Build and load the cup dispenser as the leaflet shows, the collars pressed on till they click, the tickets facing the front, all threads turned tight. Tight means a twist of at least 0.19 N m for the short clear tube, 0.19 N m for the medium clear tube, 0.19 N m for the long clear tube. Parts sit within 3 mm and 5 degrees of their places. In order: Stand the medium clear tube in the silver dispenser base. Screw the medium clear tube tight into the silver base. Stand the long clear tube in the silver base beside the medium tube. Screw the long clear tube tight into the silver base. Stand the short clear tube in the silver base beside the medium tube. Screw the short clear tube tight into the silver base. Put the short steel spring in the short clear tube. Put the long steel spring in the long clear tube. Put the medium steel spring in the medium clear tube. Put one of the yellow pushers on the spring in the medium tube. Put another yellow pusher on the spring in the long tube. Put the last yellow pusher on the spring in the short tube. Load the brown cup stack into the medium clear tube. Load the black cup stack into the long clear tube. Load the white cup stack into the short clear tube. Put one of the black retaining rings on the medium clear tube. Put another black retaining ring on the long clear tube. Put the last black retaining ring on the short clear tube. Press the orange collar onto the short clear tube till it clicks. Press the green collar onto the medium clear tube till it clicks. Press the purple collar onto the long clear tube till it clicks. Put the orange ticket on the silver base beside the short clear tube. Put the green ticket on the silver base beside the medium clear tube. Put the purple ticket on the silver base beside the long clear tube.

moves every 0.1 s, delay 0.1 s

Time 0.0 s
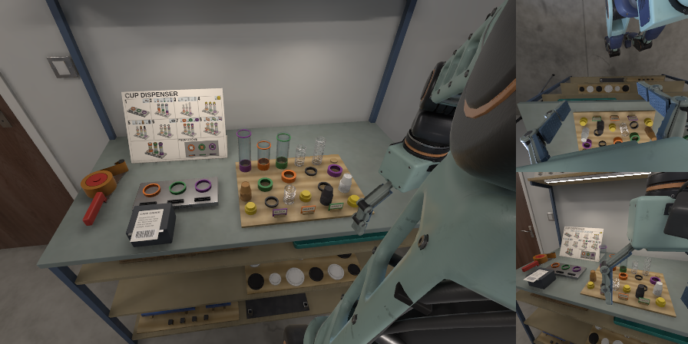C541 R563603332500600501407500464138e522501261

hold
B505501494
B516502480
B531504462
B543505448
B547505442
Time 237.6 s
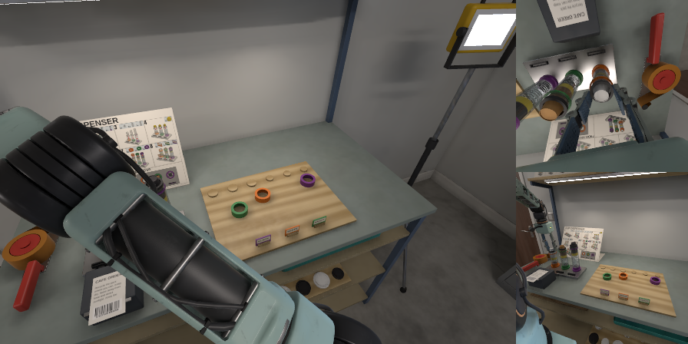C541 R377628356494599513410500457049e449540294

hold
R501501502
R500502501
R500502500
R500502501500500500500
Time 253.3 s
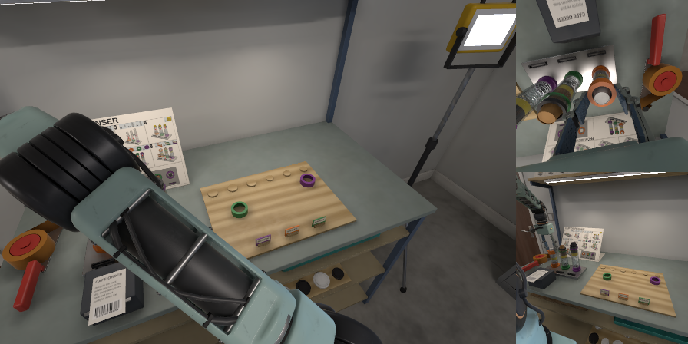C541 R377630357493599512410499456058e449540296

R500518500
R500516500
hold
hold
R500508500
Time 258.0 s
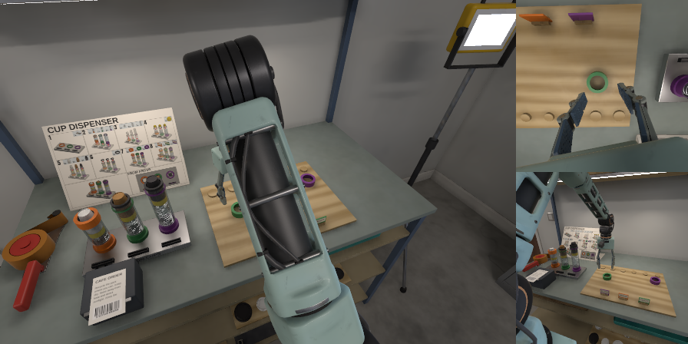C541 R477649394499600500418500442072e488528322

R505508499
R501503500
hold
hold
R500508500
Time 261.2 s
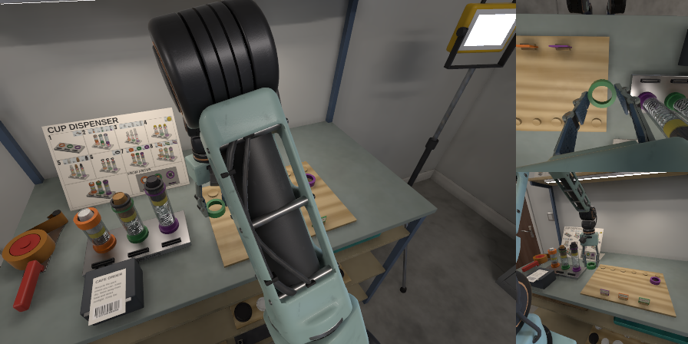C541 R459636370500600500420500440058e486515301

R465476471500498500500
R462475473499498500500
R460475477
R458475481499499500500
R456475484500498500500e487503491
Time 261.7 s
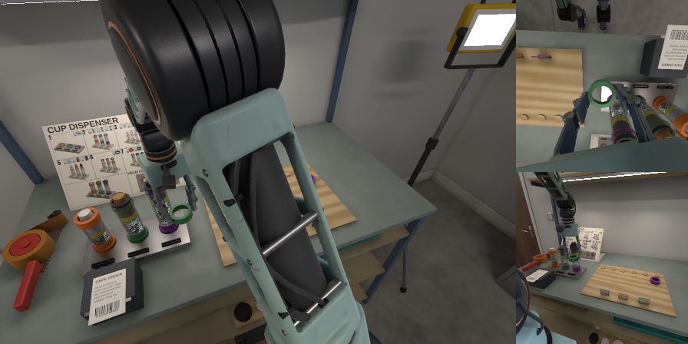C541 R438622355500600500422500438058e484512291

R455476489e483506495
R454478494500499500500e480510501
R453482503e476515508
R454487512500499501500e472521515
R461495521
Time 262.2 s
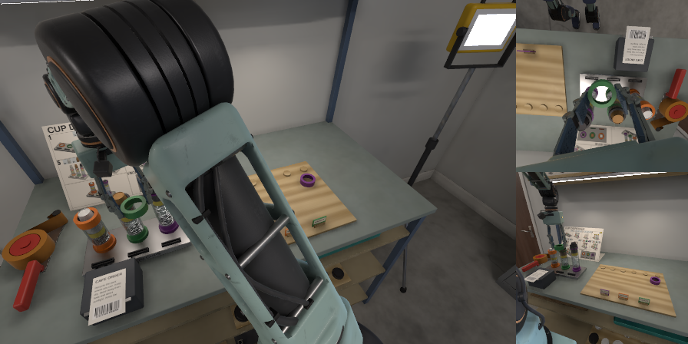C541 R413610352501600500423501436058e472519293

R469503527500499501500
R479507528
R486509525
R493512515
R497514506
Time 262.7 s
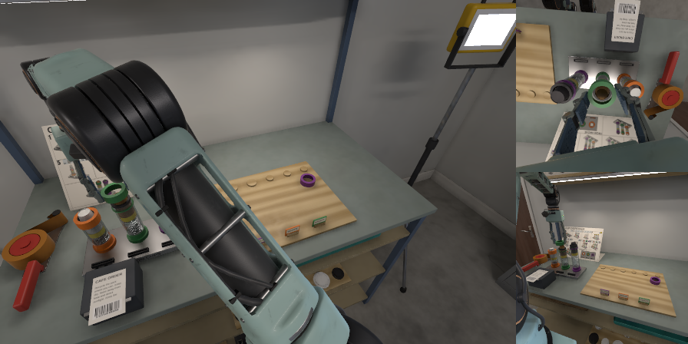C541 R400612364501600499424500435058e462532304

R500509501
hold
hold
R500500500
R500501500
R500505501
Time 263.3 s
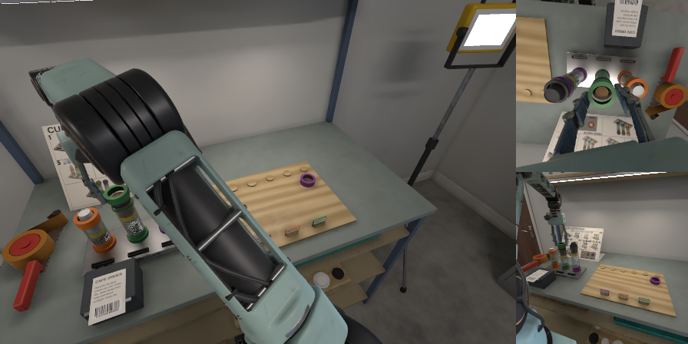C541 R400615365500600500424500435058e462532304

R500509501
R500509501
R500506500
R500503500
hold
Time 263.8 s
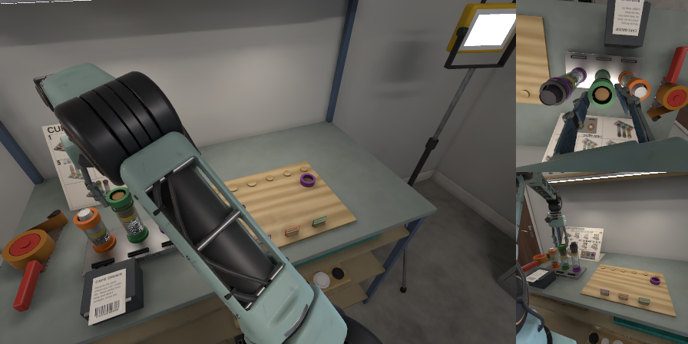C541 R400619365500600500424500435058e461533304

hold
R500506500500500501500
R499512500
R500514500
R500512501
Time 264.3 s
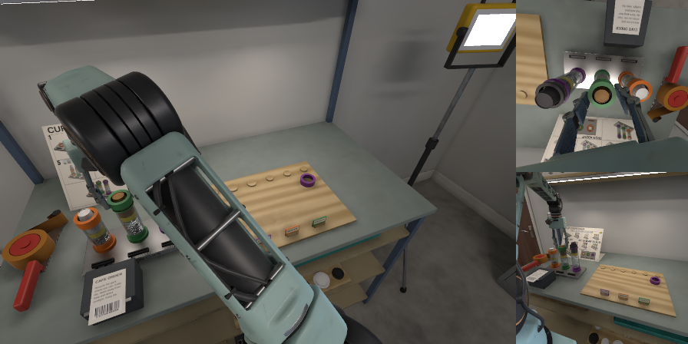C541 R400622365499600500424499435058e461533305

R500514500
R500518500
R500518500
hold
hold
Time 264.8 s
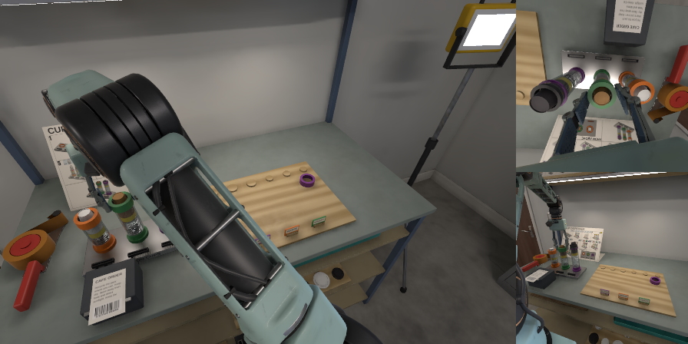C541 R399624366498600500424499435058e460534305

hold
R500508500
R500502500
R500499500
R500496500
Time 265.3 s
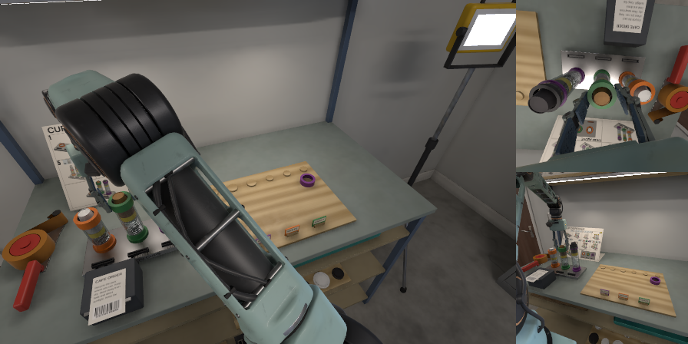C541 R400624365499600500424499435058e461533305

hold
hold
R500497500500500500514
hold
R500498500
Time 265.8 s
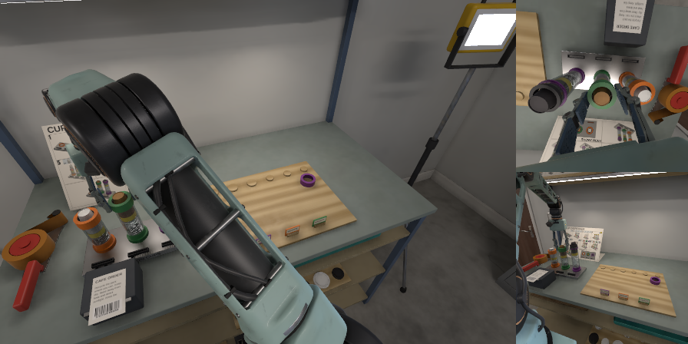C541 R400623365499600500424499435062e461533305

hold
hold
hold
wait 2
R500488500
R500476502
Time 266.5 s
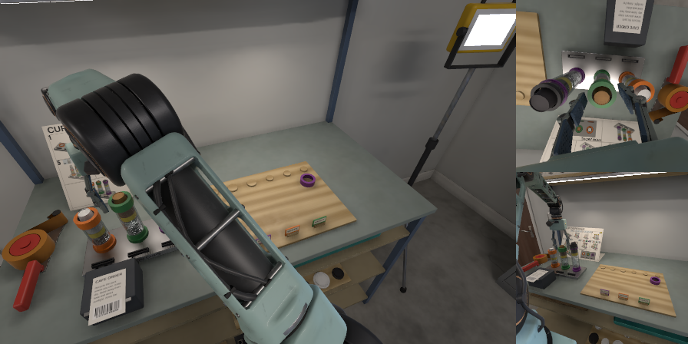C541 R400623365499600500424499435072e461533305

R500472514
R503478528
R513487539500501499500
R526493543
R537500541500502500500
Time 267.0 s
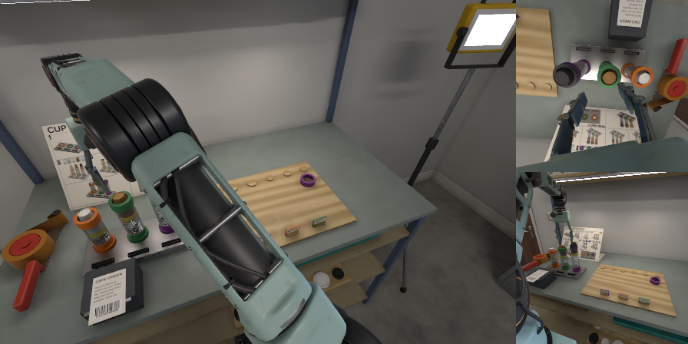C541 R403611378500600500424500435072e463539314

R542505536
R544509531500501500500
R546511529500502500500
R547512527
R547513525501502500500e516496508
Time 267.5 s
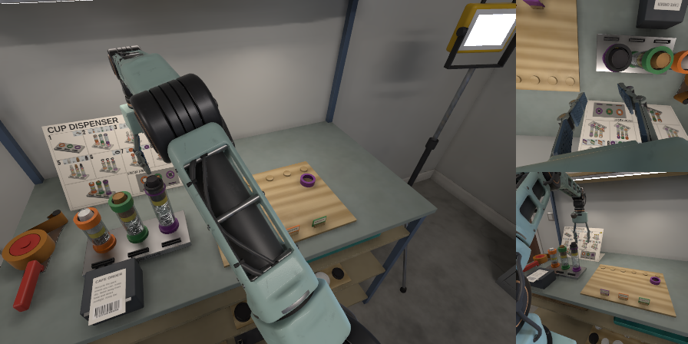C541 R427615397499600499422499438072e473538322

R547513523501502500500e515497508
R548513522500502500500
R550513521500502499500
R550514520500502499500
R550514519500502500500
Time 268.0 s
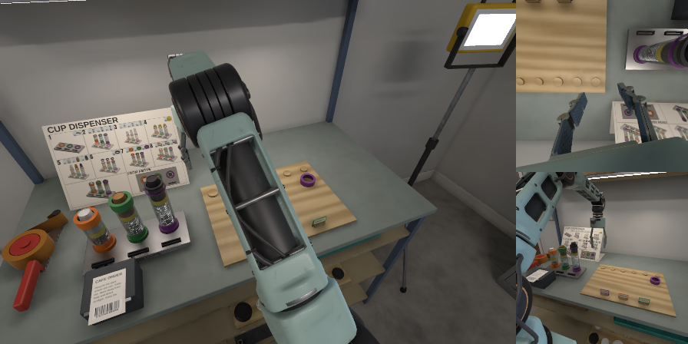C541 R453622409499600500420499441072e483538328

R551514518500502500500
R551513516
R550513515501502500500
R551513515
R552513513500502499500
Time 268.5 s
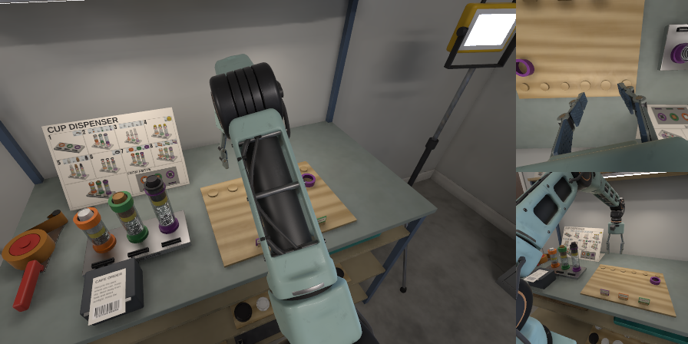C541 R481630419499600500418499443072e495539335

R552514512500502499500
R552513511500502500500
R553513510500502500500
R553514509
R551515509500502499500
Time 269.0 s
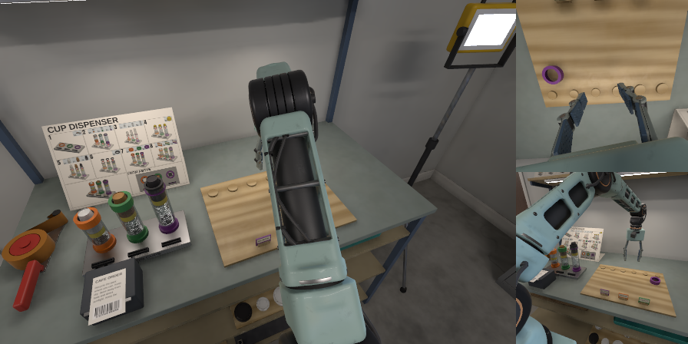C541 R510637425499600499416499446072e508545341

R550515509
R547516508501501500500
R542516508501501500500
R534515506
R528515505
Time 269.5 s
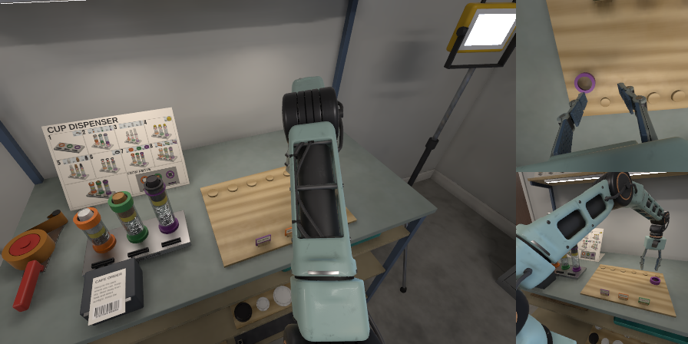C541 R535646430499600499414499448072e521555347

R519514504
R512513503
R505508501
hold
R500500500500501500500
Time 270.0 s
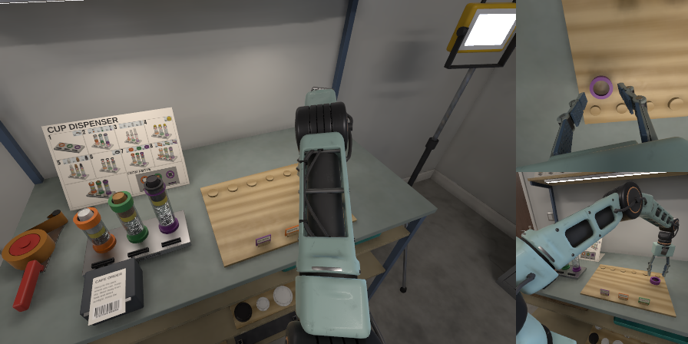C541 R543652431499600500414499448072e525559348

hold
hold
R500508500
R500517501e496508502
R501520501
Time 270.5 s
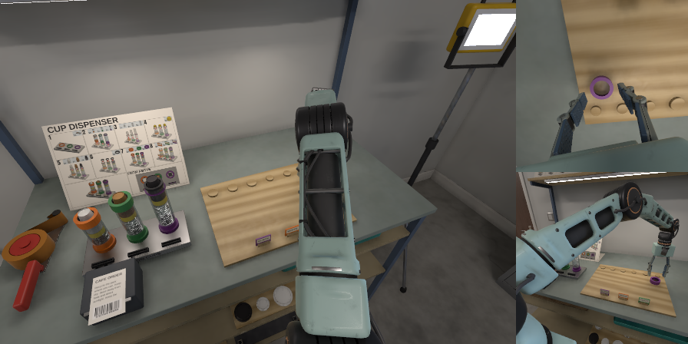C541 R543654432499600500414499449072e524562350

R501517501
R501514500
R500510500
R500506500
R500502500
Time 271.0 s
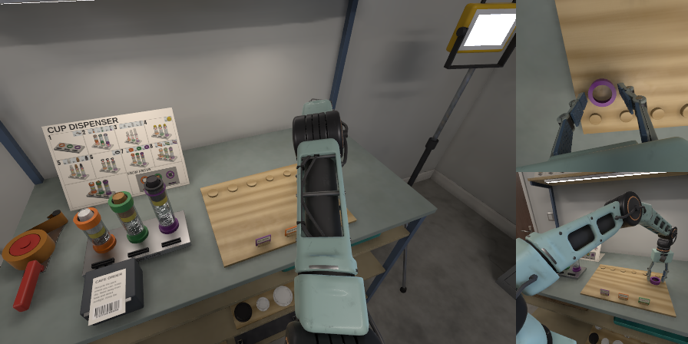C541 R543662432499600500414499449072e524565351

hold
R500500500500500499472
R500500500
hold
hold
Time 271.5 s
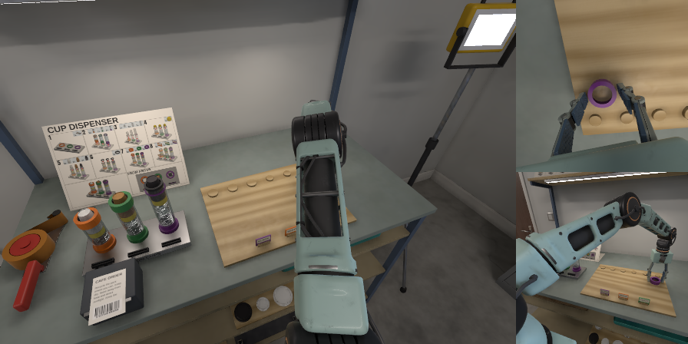C541 R543663432500600500414500449059e524565351

hold
hold
hold
hold
R498491500
R495482499
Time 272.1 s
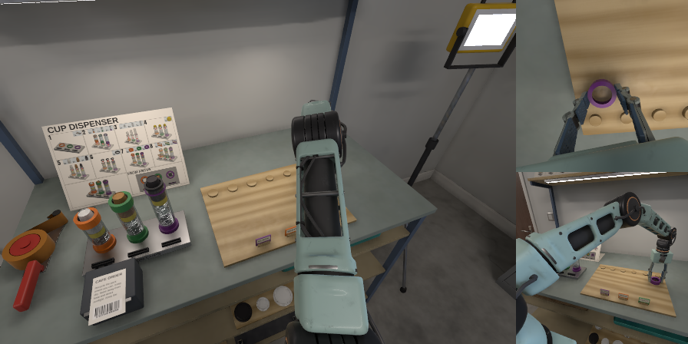C541 R543661432500600500414500449058e524564350

R488475497
R479473494
R469473492500500500500
R462473490
R457475489
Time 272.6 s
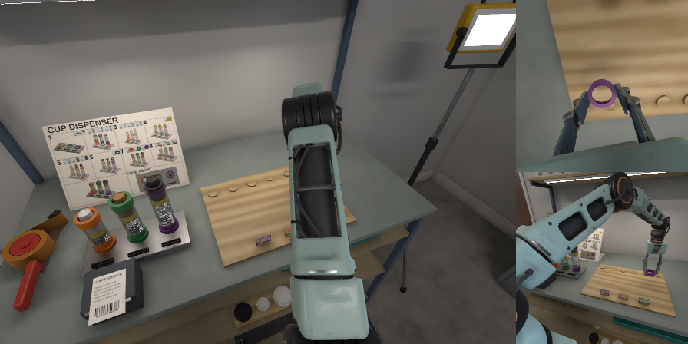C541 R530647428500600501414501449058e515551345

R455477488
R454479488
R454480488
R454481487
R453480486
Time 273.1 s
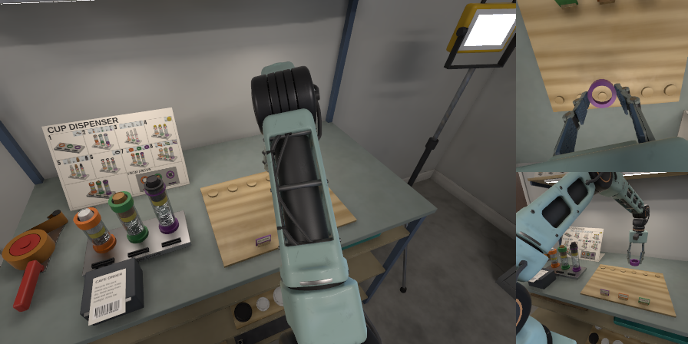C541 R505635421500600500414501449058e503540337

R453480484
R454481483
R455481482
R456481481e480488482
R456481480
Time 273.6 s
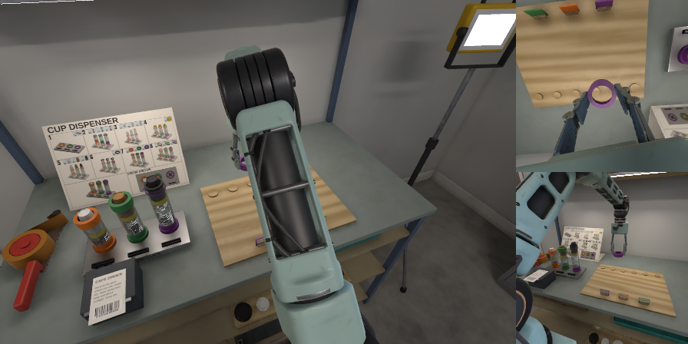C541 R480625412500600500414500449058e492532327

R456481478
R458481477
R458481476
R458482474
R459482473
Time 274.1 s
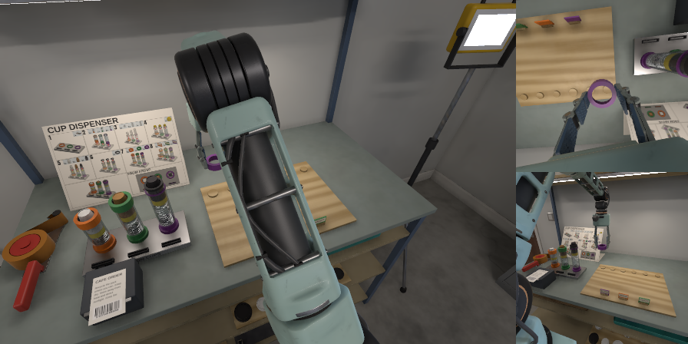C541 R456614398500600500414500449058e484526317

R460482473
R460482472
R461483472
R461484473
R463488474
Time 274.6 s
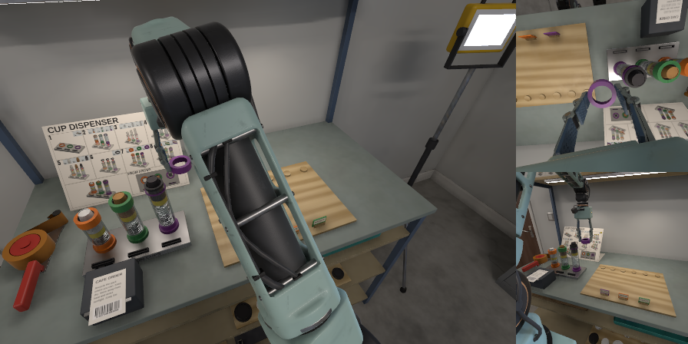C541 R435605383500600500414500449058e479522308

R467492477
R473499482
R480506486
R489512492
R496514497
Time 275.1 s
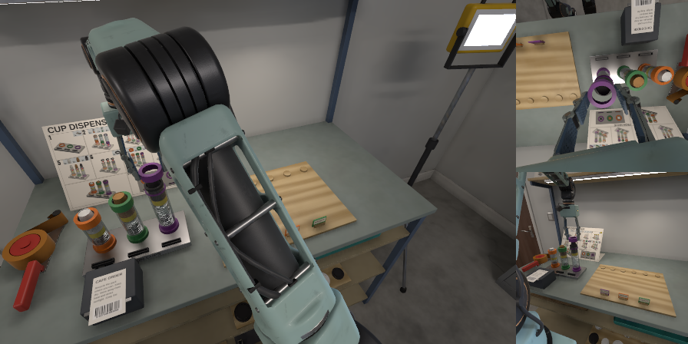C541 R422605374500600500414500449058e474523304

R500510500
hold
hold
R501504500
R501509501
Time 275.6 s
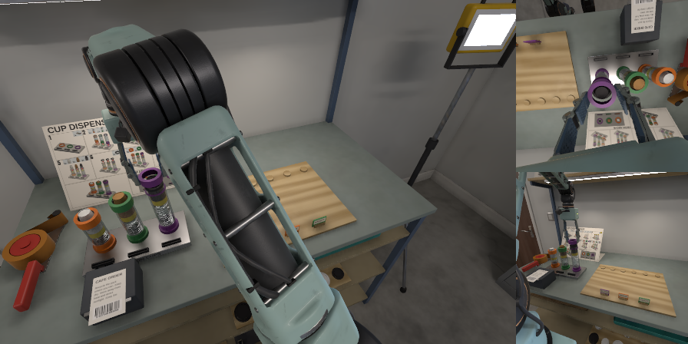C541 R422609374500600499414500449058e474523305

R500510501
R499506501
R500503500
hold
hold
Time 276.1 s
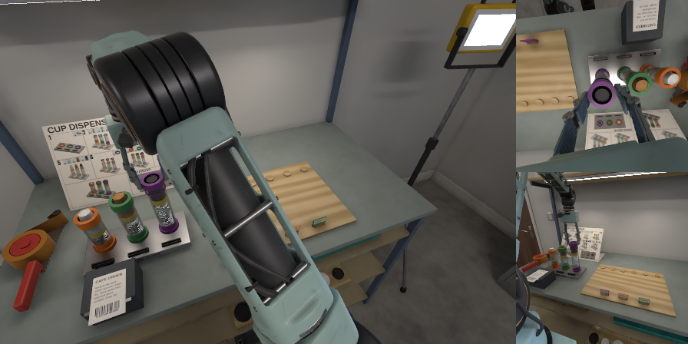C541 R422612374500600499414500449058e473524305

hold
R500506500
R500511500
R500513500e496503498
R499516501
R499517501500500499500
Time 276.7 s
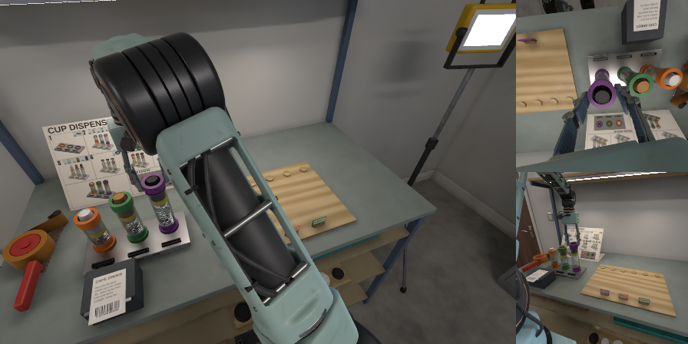C541 R422615374499600500414499449058e472525305

R500515500
R500516500
R500515500
hold
hold
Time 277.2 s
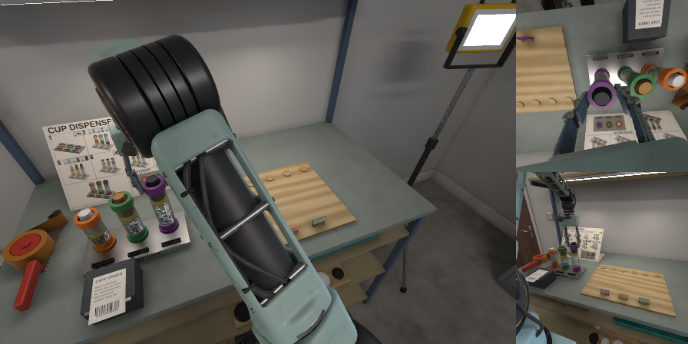C541 R421616375499600501414499448058e472525306

R500508500
R500502500
R500499500
R500496500
hold
hold
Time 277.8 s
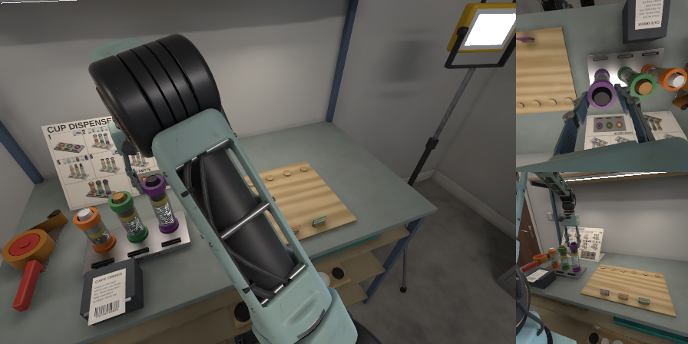C541 R422616374500600500414499449057e472525305

R500496500500500500515
R500497500
hold
hold
R500502500
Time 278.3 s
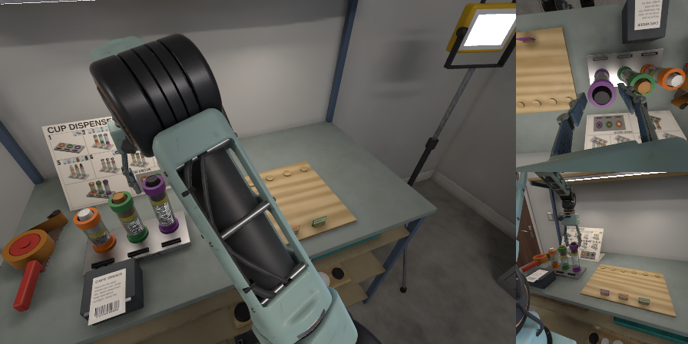C541 R422615374499600500414499449072e472525305

hold
hold
hold
R500489500
R502477499500500500492
R509471497
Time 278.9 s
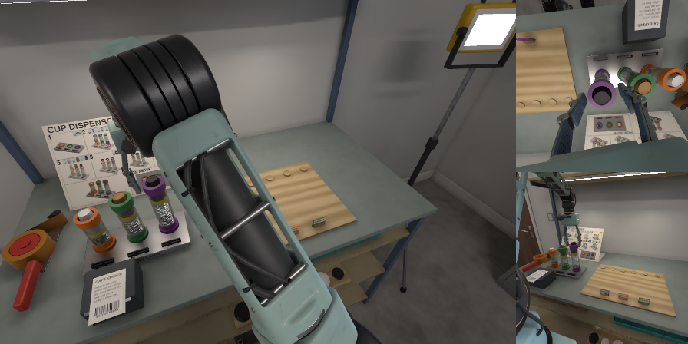C541 R422612374500600500414499449072e473524304

R519474495500501500500
R533487491
R544502487500502500500
R549512486501502500500
R549517487501502500500
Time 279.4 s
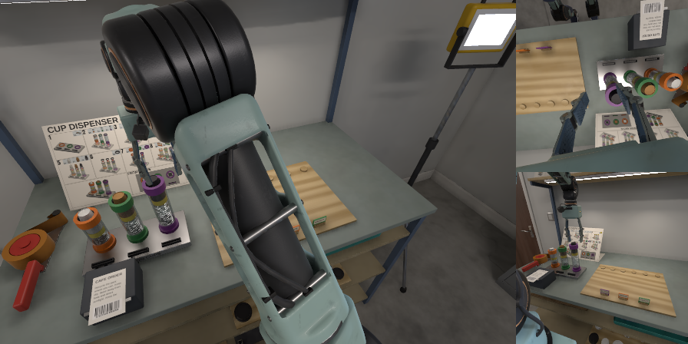C541 R438606370499600501413499450064e486513296

R547519487500502500500
R546520488500503500500
R547520491
R547521492500502499500
R547522495500503500500
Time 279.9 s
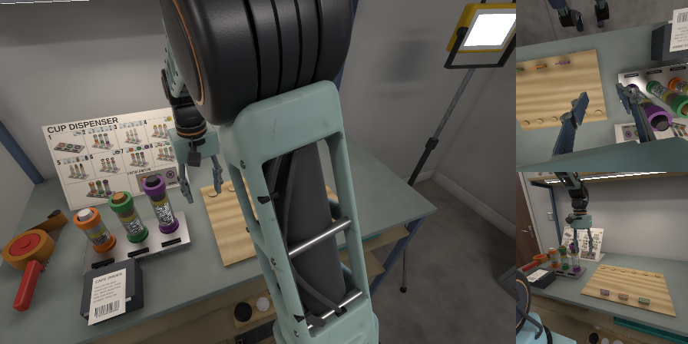C541 R464617364498600502411500454064e497507290

R546522497501503500500
R546522500501503500500
R546523503501503500500
R546524506500503500500
R546524509500502499500
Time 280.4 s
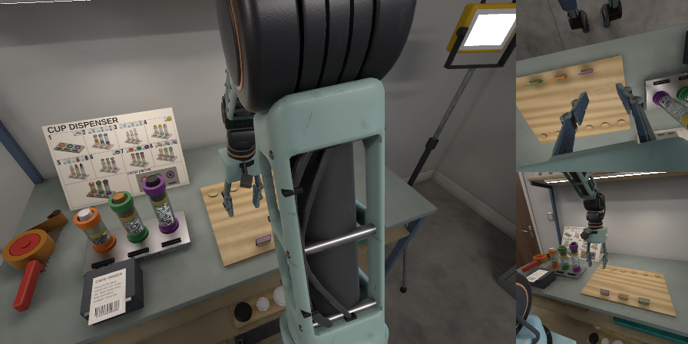C541 R490629364498600504409499459064e503507293

R544524511501502499500
R542524512501502500500
R538523511501502500500e503510524
R533522510501502500500
R526521507
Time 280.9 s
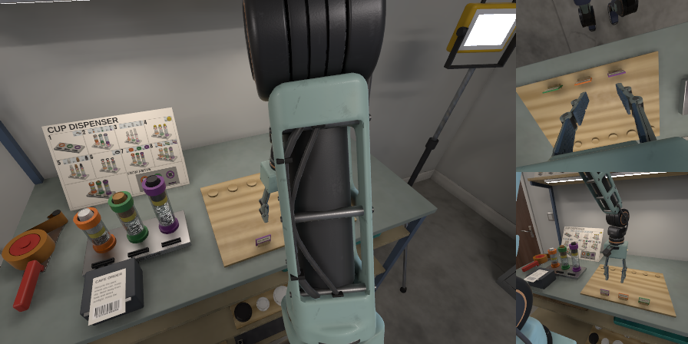C541 R512642370498600504407499462064e505512305

R521520506
R513517504
R507514502
R503508501
hold
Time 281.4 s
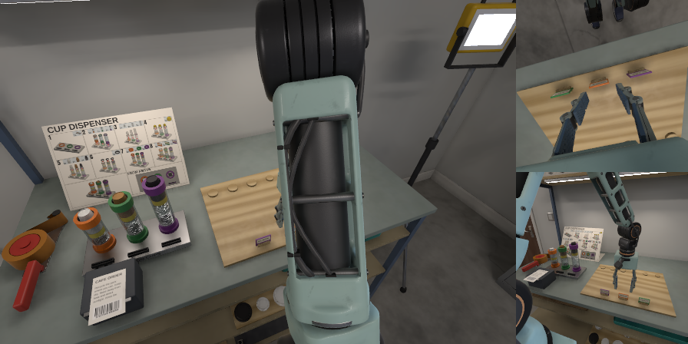C541 R521652373498600505407500463064e507516313

hold
hold
R502509497500501500500
R504517495
R504517495
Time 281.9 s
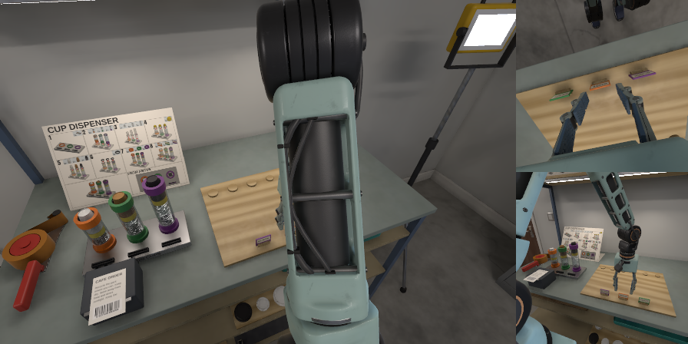C541 R522656372498600505407500464064e508517315

R503512496
R501507497
hold
hold
R500499500500500500477
hold
